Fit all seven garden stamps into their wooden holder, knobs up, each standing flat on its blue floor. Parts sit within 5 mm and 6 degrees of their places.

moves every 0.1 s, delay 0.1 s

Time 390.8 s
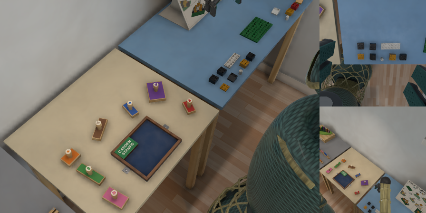C554 R559706515500600501582499558112e678643501

hold
B500500504
B500500515
B500500530
R498500499 B500500544
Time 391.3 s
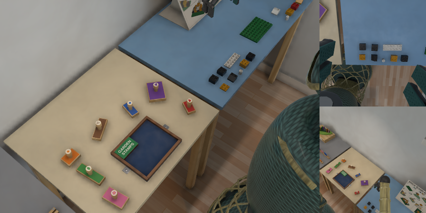C554 R555706513500600500580500560112e676643502

R497500499 B500500556
R498500499 B500500565
B500500571
B500500573
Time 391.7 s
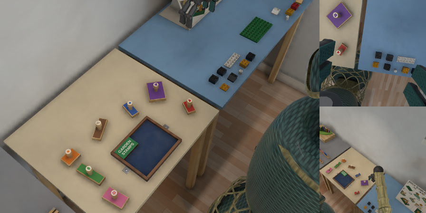C554 R531706498500600500568500573112e654643508

B500500572
B500500567
B500500559
B500500548
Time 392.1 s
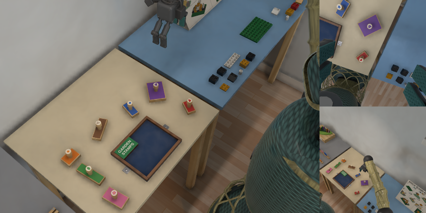C554 R506707475500600501552499585112e624643511

B500500535
B500500519
R502500501
hold
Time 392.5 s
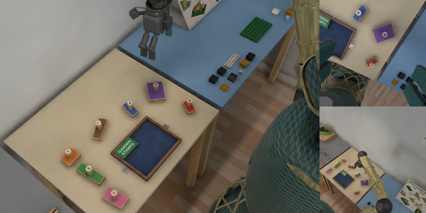C554 R497707464500600501544499590112e609643510

hold
hold
hold
R500499500
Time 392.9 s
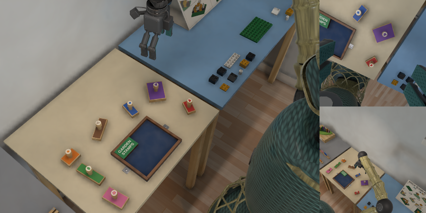C554 R498707465500600501544499590112e609643510

hold
hold
R492508497500502500460
R484517494500505500460
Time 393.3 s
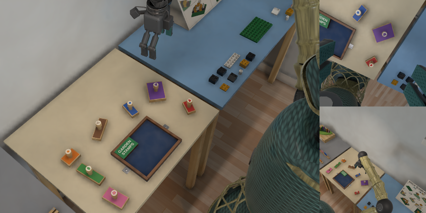C554 R498707465500600501545500589112e609643510

R476529491500507500460
R474537489500508500460e470503492
R474541490500509500474e468506493
R475543491500510500500e469507492
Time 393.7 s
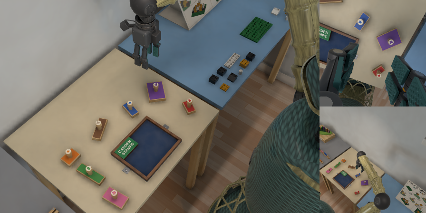C554 R488720461501600500554499584046e599644506

R477544491500510501500e470507492
R480544492500510501500e471507492
R482546493500509501500e472508492
R483547493500509501500e472510492
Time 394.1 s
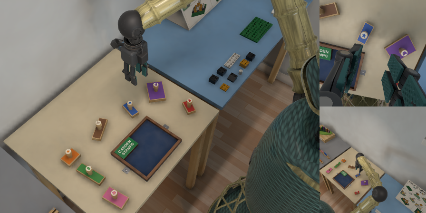C554 R478739458501600501566499575044e585647503

R485547494500510501500e473511493
R487547494499510501500e474512493
R492543496499508500500e478511495
R496536498500507500500e483509496
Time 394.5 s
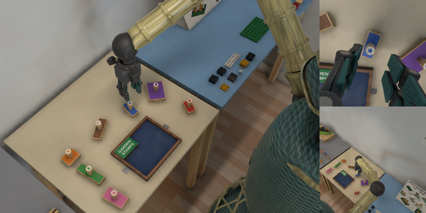C554 R472759456500600500576500565044e573651499

R498524499
R500513499500501501500
hold
R500501500
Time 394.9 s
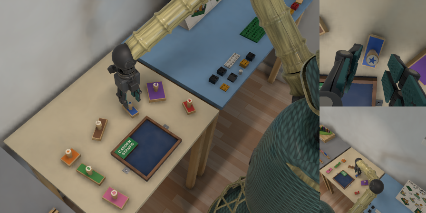C554 R471769455500600500579500561044e568654498

hold
hold
R500509500
R500517500500500500487
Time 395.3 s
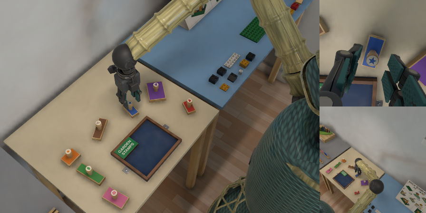C554 R471769455500600500579500561044e568654498

R499520500
R500515500e493506502
R500509499e496505502
R500504499e498502501
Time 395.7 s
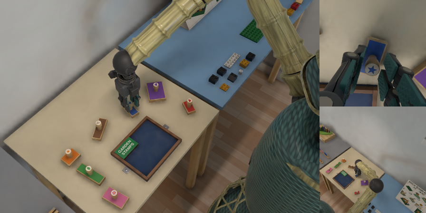C554 R471776456500600500579500561031e564657498

Re500501500
hold
R501500500500500500478
hold
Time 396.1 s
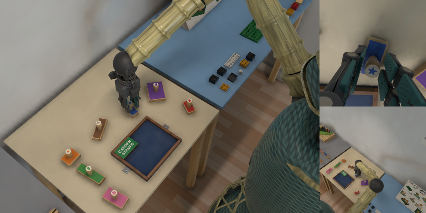C554 R471777455500600500579500561031e564657498

hold
hold
hold
hold
hold
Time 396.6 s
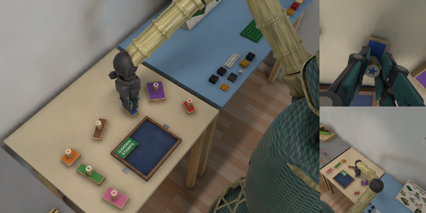C554 R471777455500600500579500561018e564657498

hold
hold
hold
R500490496500499500500
R501480489500498500500
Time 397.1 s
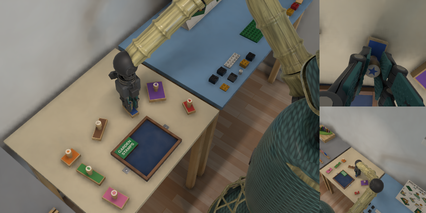C554 R471777455500600500579500561017e564657498

R503475476500496500500e504488490
R504477464500495500500e500488485
R504483456500495500500e496489481
R505488453500495500500e492491479
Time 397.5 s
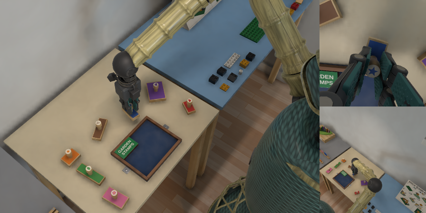C554 R472767444500600500575500566017e566653494

R506492452500495500500e491492478
R506495452499495500500e490494477
R506499452499494500500e488496476
R505500452500494500500e486497476
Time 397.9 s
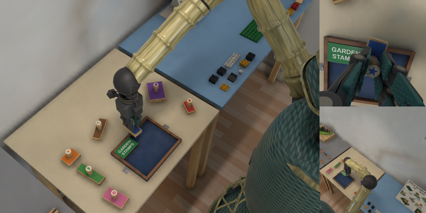C554 R475764423500600500570500572017e562649484

R505502452500495500500
R506505453499495500500
R505508460499496500500
R504511469499496500500e487504483
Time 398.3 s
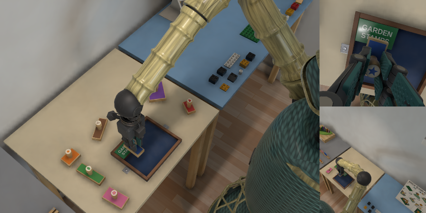C554 R477766403500600500564500577017e556647472

R502511483e490506493
R500509495e494505498
R500504500e498502500
Re499500500
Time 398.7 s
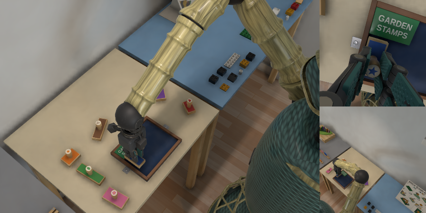C554 R478770397500600500562500579017e552649467

hold
hold
hold
R500502500
R499505500501500500500
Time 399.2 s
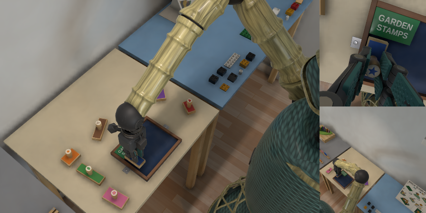C554 R478771397500600500562500579017e551649467

R499506500
R500506500
R500505500
R499505500
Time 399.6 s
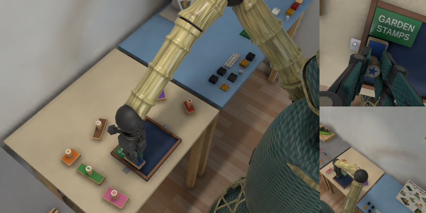C554 R477773397500600501562500579017e550649466

R498505500
R499505500
R499504500
R500503500
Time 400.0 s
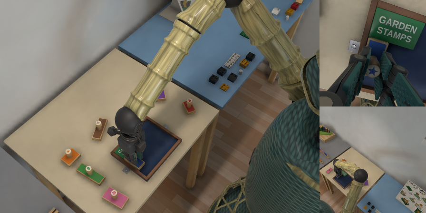C554 R477776397500600501562500579017e549650465

hold
R500501500
hold
hold
R500500500
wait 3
R500500500500500500510
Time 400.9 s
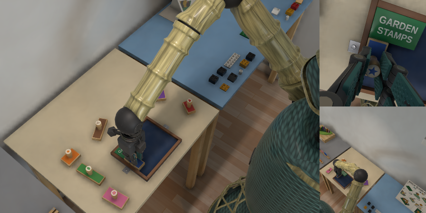C554 R477776397500600500562500579017e549651465

hold
hold
hold
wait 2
R500481500
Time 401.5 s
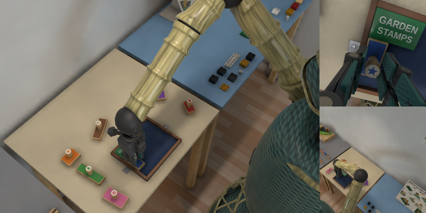C554 R477776397500600500562500579027e549651465

R498463500e515488505
R489458500e511492505
R476466502500501500500e501500501
R461479503500502500500e488509497
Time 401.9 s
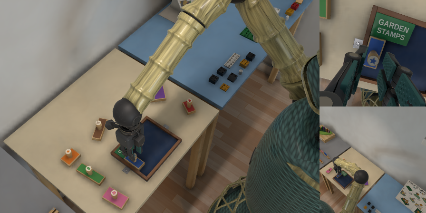C554 R475764397500600500562500579027e553647466

R451489504500502500517e478517492
R446497505500502500500e472523489
R445503505e470526487
R446506504500502500500e469528485
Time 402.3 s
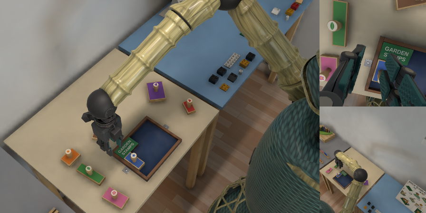C554 R456757398500600500564500577044e545654464

R446509504e468531484
R446513504501502501500e469533483
R448515505e470535482
R456517504500502501500e474533483
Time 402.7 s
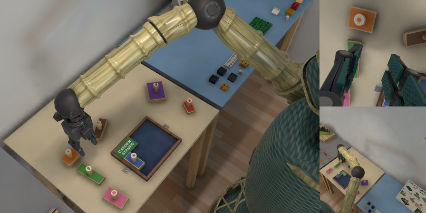C554 R433760400501600500566499575044e532667457

R466519503e479529486
R481516501e488518492
R493511500e495508498
hold
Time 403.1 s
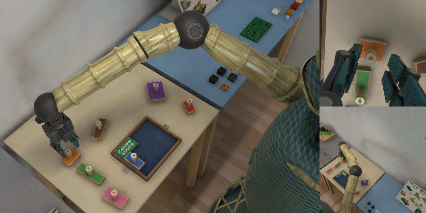C554 R418767402501600500567499574044e523679452

R501502500
hold
hold
R500509499
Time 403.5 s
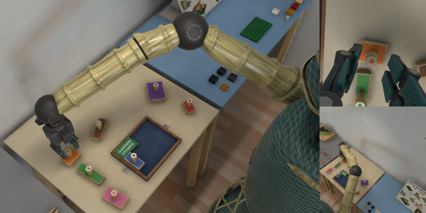C554 R418769401500600500567500574044e522680452

R500518498500500500487
R500521498
R500516499
R501509500
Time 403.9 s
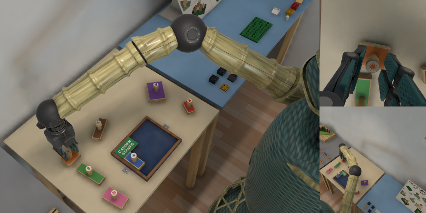C554 R418775401500600500567500574031e521682451

R500504500
hold
R500500500500500500478
hold
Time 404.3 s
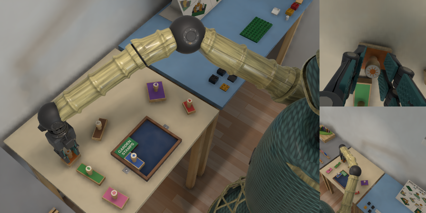C554 R418777401500600500567500574031e520683451

hold
hold
hold
hold
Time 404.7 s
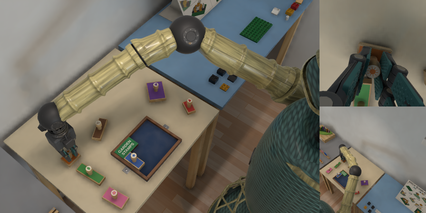C554 R418777401500600500567500574017e520683451

R505489502e505492505
R513478504e512482510
R527473510e521471519
R540477514500500500500e528466526
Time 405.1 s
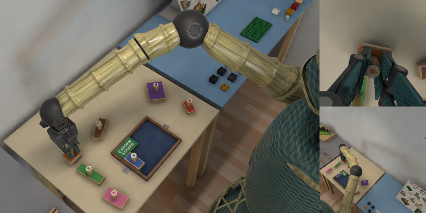C554 R422772402500600500567500574017e523679453

R547483518e532465529
R550489519e533468529
R550493519e533472528
R551496518e533475526
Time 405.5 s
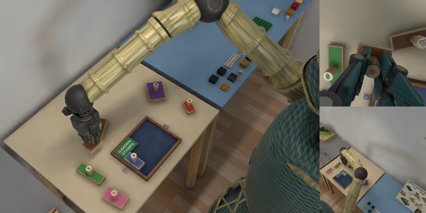C554 R442765410499600500567501574017e536664465

R551499518e533478525
R551500519e533480525
R551503519e532482524
R549506518e531485522
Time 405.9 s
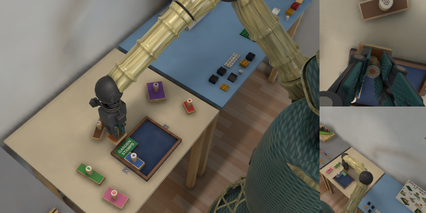C554 R463765418499600500567501574017e551654476

R543509516e525489518
R534511513e518493513
R519511507e508498507
R507510502
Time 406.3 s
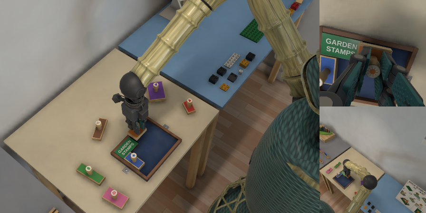C554 R480769425500600500567500574017e562648484

R500506500
hold
hold
hold
R500500499
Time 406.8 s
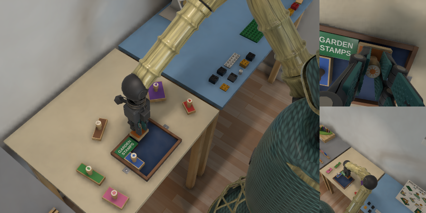C554 R481771425500600500567500574017e562649484

R500502499
R500504499
R500506500
R501506500
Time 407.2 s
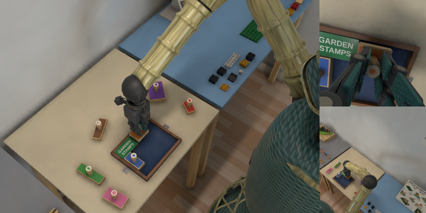C554 R480772425500600500567500574017e562649484

R500505500
R499505499
R498505499
R498505500
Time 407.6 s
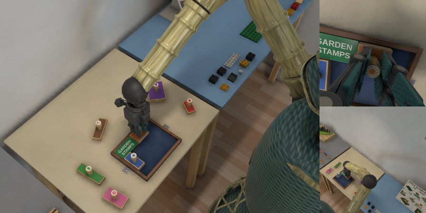C554 R480775424500600500567500574017e560650483

R499503500
R500502500
hold
hold
R500501500500500500510
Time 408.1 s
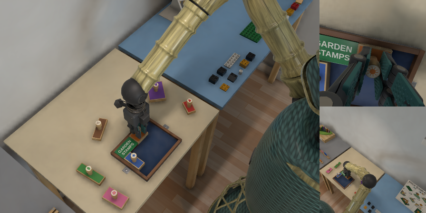C554 R480776425500600500567500574017e559650483

hold
hold
hold
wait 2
R500481500e509495505
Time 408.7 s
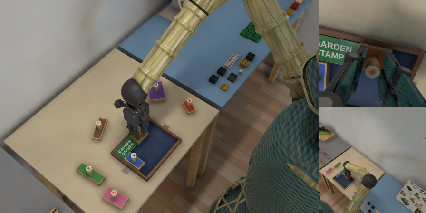C554 R480776425500600500567500574027e559650483

R499462499e517490505
R493457492500501500500e512489498
R484466483e499494488
R472478474500502500500e485500478
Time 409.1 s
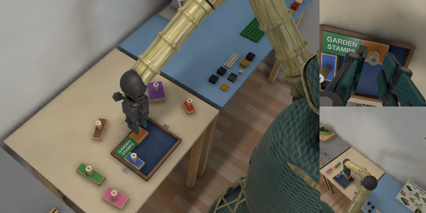C554 R479764423500600500568500574027e564647484

R465488467500502500516e474505471
R462495463500502500500e467510467
R461501463500502500500e466513466
R461506464500502500500e467516466
